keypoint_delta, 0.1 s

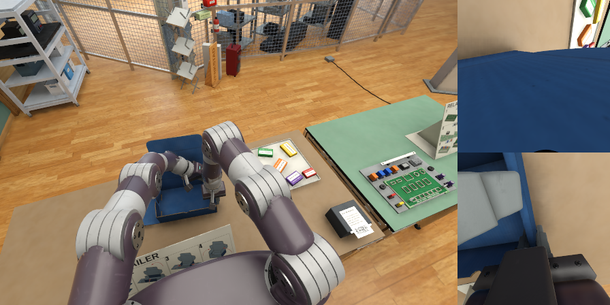R -63 873 444, 0 100 1, 98 0 20, 14. L -90 819 522, 61 78 13, 79 -61 -5, 0. Base. Camera 911, 0 77 64, 100 0 0

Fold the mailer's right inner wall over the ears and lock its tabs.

R499502501505501500496501498 L502513499498503500498502500 B500500500
